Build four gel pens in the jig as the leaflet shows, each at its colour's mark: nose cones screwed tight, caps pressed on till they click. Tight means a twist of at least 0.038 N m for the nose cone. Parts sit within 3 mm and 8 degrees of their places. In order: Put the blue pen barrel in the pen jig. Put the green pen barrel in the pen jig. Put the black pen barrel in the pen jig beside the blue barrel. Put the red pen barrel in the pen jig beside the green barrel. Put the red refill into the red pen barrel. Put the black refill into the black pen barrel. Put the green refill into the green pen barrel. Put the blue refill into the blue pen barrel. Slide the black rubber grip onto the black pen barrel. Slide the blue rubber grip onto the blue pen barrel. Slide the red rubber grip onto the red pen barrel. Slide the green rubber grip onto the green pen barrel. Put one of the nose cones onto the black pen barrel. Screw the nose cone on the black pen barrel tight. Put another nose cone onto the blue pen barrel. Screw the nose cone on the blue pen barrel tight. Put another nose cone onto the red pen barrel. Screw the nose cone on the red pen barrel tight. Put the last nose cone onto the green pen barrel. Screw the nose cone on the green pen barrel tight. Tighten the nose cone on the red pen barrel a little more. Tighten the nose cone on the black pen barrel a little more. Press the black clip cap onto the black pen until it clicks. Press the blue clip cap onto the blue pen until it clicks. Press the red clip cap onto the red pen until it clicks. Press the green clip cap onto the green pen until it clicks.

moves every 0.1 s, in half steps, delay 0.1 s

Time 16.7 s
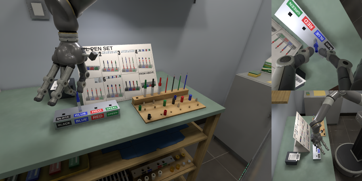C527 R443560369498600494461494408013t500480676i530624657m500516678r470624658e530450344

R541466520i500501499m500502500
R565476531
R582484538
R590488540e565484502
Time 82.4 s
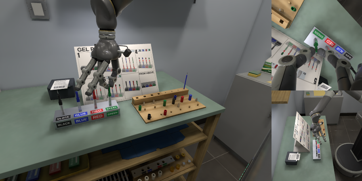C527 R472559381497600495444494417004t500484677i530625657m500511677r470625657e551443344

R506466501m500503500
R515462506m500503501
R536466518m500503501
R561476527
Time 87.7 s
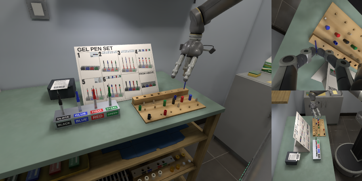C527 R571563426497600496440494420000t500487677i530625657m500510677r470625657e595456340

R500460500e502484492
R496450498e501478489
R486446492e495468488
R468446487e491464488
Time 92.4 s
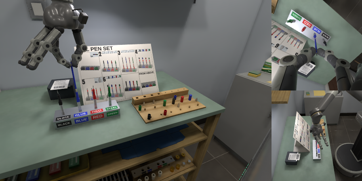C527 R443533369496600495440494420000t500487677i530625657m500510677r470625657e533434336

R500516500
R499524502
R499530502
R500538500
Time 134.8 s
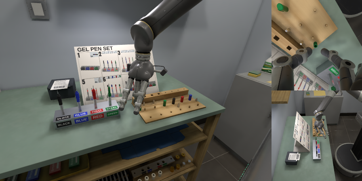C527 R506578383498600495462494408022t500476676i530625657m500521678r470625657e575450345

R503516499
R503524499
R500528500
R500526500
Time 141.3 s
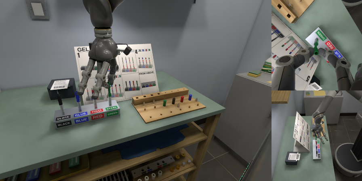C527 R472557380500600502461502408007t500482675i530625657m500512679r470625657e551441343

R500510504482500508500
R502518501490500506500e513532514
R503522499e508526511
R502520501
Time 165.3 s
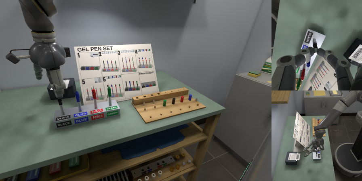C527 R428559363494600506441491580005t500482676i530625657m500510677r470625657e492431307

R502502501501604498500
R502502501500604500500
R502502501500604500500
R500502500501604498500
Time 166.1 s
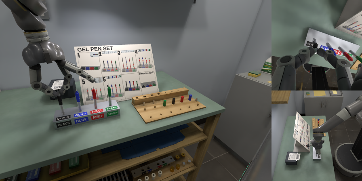C527 R429559363507600505583492555005t500482676i530625657m500510677r470625657e477440293

R501502498500604500500
R501502498500604500500
R499502497500604500500
R501502498498604499500
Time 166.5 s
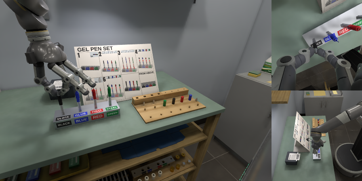C527 R429559362508600499599492487005t500482676i530625657m500510677r470625657e472446289

R501502498498604499500
R500502500500594500500
R500502500500576500500
R500502500500550500500
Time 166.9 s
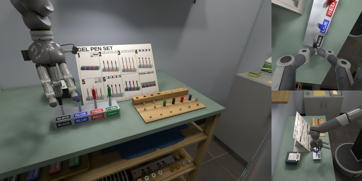C527 R429559362505600493555491417005t500482676i530625657m500510677r470625657e469451287

R500502500500522500500
hold
hold
hold
Rt500501500m500497499
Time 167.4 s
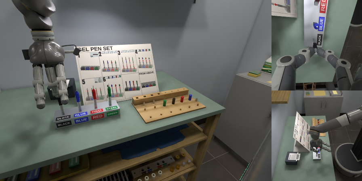C527 R428559362503600492540491409005t500482676i530625657m500510677r470625657e468452286

Rt500501500m500499500
Rt500499500m500501500
R502502501500494500500t500498500m500501500
R502502501500472500500t500497499m500502499
R499500502500446500500t500496500m500503500
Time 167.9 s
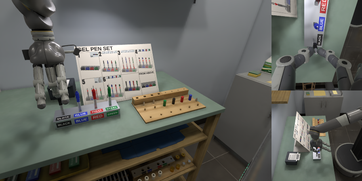C527 R428559362504600492542491410009t500480677i530625657m500512677r470625657e468452286

R497498501500422500500t500496499m500507500
R499500502500404500500t500498500m500506501
R499500502500396500500
R499498502500396500500m500502501
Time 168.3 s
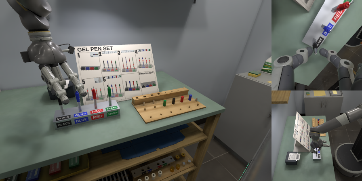C527 R428560362507600495584491447018t500477676i530625657m500518677r470625657e470449289

R500498500500396500500t500501500
R500498500500396500500m500501500
R501500498500396500500
R501500498500396500500
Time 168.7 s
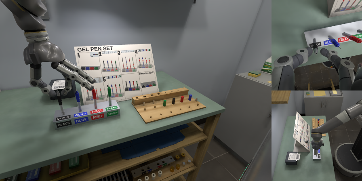C527 R428559363509600502596491525020t500477676i530625657m500520678r470625657e474444291

R500498500500396500500
R501500498500398500500
R503500499500396500500
R502498501500396500500
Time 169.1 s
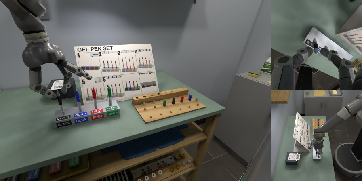C527 R428560362505600508548491587020t500477676i530625657m500520678r470625657e479437294

R502498501499396502500
R501500498499396502500
R500500500500396500500
R502500501500398500500
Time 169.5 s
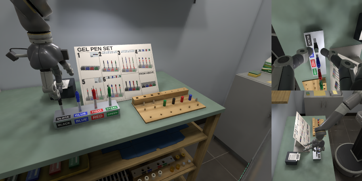C527 R428559362498600509479491597020t500477676i530625657m500520678r470625657e488431302

R502500501500400500500
R502500501498400499500
R502500501498402499500
R501500503499402502500
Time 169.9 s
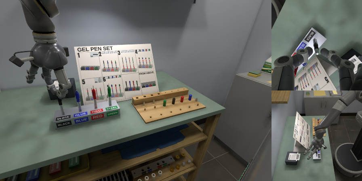C527 R428559362493600505416491553020t500477676i530625657m500520678r470625657e495431311

R499500502499400502500
R500500500498400499500
R500500500498402499500
R499500502500402500500
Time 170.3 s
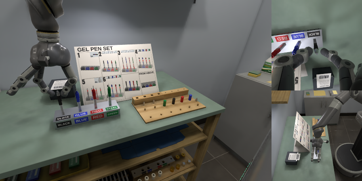C527 R428559362492600497405491469020t500477676i530625657m500520678r470625657e502434320

R502500501500402500500
R500500500500402500500
R500502500500400500500
R499500502500400500500
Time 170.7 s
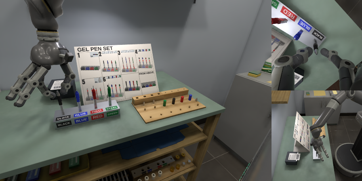C527 R428559362496600492453491412020t500477676i530625657m500520678r470625657e505439326

R497500501500408500500
R498500499500424500500
R501500498500446500500
R500500500500476500500
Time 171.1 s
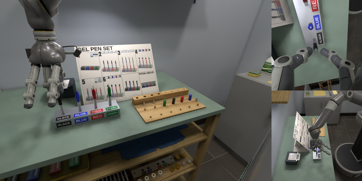C527 R428559362501600492521491403020t500477676i530625657m500520678r470625657e505443329

R500500500
hold
hold
R500500500500500500500t500506500m500492500
Rm500488498
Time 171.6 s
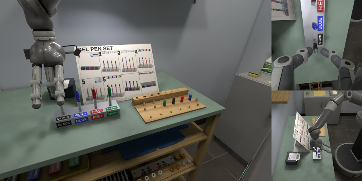C527 R428559362502600492531491405020t500477676i530625657m500520678r470625657e505444330

Rm500487497
hold
Rt500504499m500488496
Rt500506498m500485494
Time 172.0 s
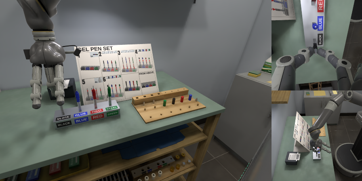C527 R428559362502600492531491405007t500481677i530625657m500511677r470625657e505444330

Rt500509497m500485493
Rt500511496m500483492
Rt500513495
Rt500515493
hold
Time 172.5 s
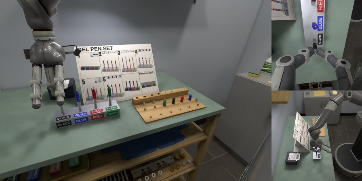C527 R428559362502600492531491405005t500481677i530625657m500510677r470625657e505444330

hold
hold
R500500500500526500500
R500500500500556500500
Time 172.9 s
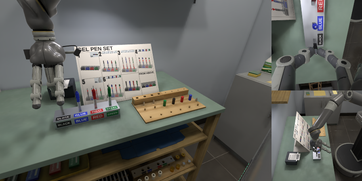C527 R428559362502600492529491405005t500483676i530625657m500511677r470625657e505444330

R501498498500580500500
R501500498500594500500e486472472
R499500497500598500500
R498498499500600500500
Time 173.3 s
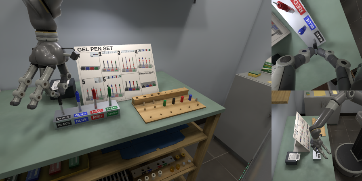C527 R428560362498600491475491404005t500483676i530625657m500511677r470625657e504440326

R502500501500600500500
R502500501500598500500
R500498500500598500500
R498498499500600500500
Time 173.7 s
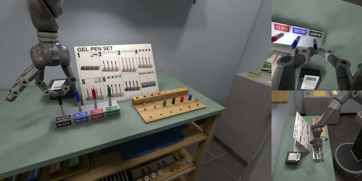C527 R428560362493600495415491448005t500483675i530625657m500511677r470625657e501435320

R500500500500600500500
R500500500500598500500
R500500500500600500500
R500500500501602498500
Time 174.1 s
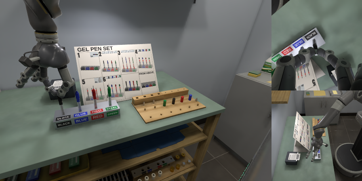C527 R428560362492600502406491532005t500483675i530625657m500511677r470625657e496432312

R500500500501604498500
R500500500502604501500
R502500501502604501500
R502500501500604500500
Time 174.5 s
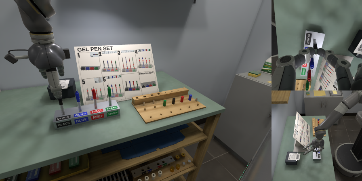C527 R428560363496600508458491590005t500483675i530625657m500511677r470625657e488432303

R500500500501604498500
R500500500501604498500
R503500499500604500500
R503500499500604500500
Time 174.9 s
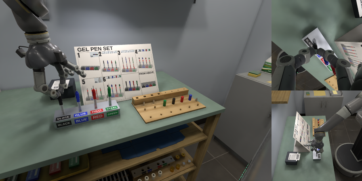C527 R428560363503600508537491592005t500483675i530625657m500511677r470625657e480436294

R500500500500604500500
R500500500500604500500
R501500498500604500500e471536482
R501500498500604500500
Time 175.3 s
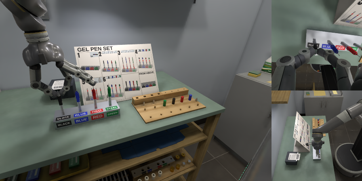C527 R429560363508600503593491536005t500483675i530625657m500511677r470625657e474443290

R501502498500604500500
R501502498500602500500
R500500500500602500500
R500500500500604500500
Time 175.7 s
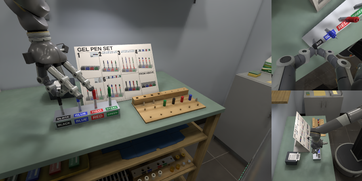C527 R429560362508600497590492458004t500483675i530625657m500511677r470625657e469450287

R500500500500594500500
R500500500500576500500
R501502498500550500500
R500500500500522500500
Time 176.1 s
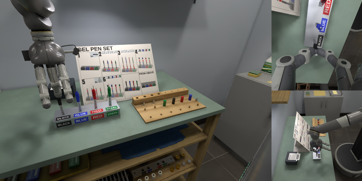C527 R428560362504600493549491414004t500483675i530625657m500511677r470625657e466455285

hold
hold
hold
hold
Rt500500501m500497499
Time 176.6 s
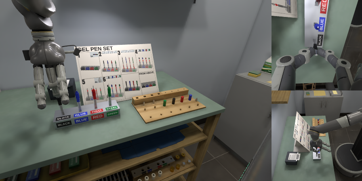C527 R428560362504600492541491409004t500483675i530625657m500511677r470625657e466455284

Rt500501500m500499500
Rt500499500m500501500
Rt500498499m500502500
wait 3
Rt500501500
Rm500503500
hold
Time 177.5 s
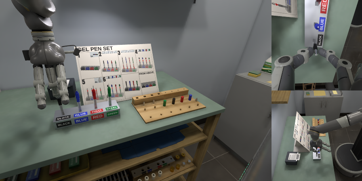C527 R428560362504600492541491409010t500480675i530625657m500514678r470625657e466455284

Rm500503500
Rt500499500
R500492500
R500480500m500501500
R503462499
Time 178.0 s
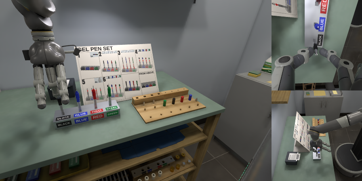C527 R428559362504600492541491409013t500481675i530625657m500517678r470625657e466455284

R503446499
R520442504500498500500
R550450514500494500500
R579464523498488499500
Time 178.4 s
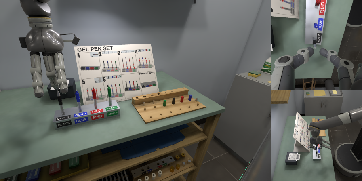C527 R430549363503600493542492409014t500480675i530625657m500518678r470625657e468449283

R595480527498480499500
R601496528500472500500
R604504528500468500500
R604508528500466500500
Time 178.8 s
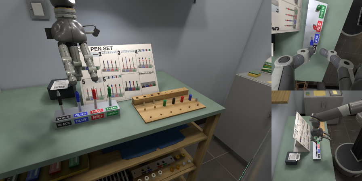C527 R450544368504600493555492417015t500480675i530625657m500518678r470625657e474438285

R603510529501464498500
R601514528501460498500
R601516528500458500500
R601518528502458501500
